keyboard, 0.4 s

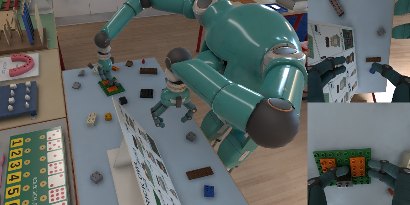R -217 792 1074, 0 100 1, -50 -1 86, 40, tips 0 -30 129, 12 27 131, -12 27 131. L 79 602 602, 0 100 0, 98 0 20, 56, tips 0 37 134, 12 -36 136, -12 -36 136. Base. Camera 804, 2 65 76, 100 -3 0

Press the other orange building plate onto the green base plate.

R> r5 z3
